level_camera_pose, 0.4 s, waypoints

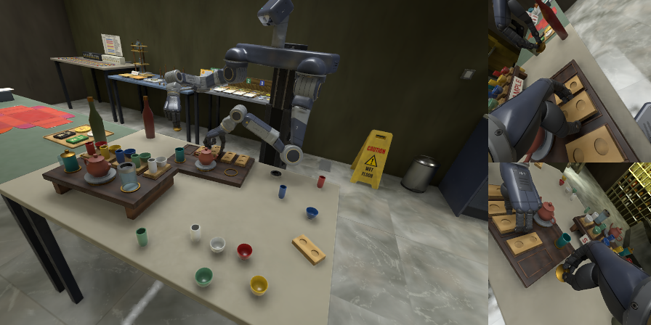R -305 411 1062, 0 100 -1, 16 -1 -99, 3, tips 15 39 124, 23 58 125, 6 55 125, -10 43 56, -22 42 51. L -104 499 999, 0 100 0, 96 0 -29, 45, tips 15 -15 124, 24 -75 125, 7 -75 126, -10 -42 56, -22 -42 51. Base. Camera 560, 4 49 87, 100 -9 0
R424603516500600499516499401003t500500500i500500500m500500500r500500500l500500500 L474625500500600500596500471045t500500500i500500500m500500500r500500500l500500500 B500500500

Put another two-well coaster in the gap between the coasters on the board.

R424603516500600499516499401000t501513495i499493498m500493497l501499500 L474625500500600500596500471030t501485498i500507499m499508497
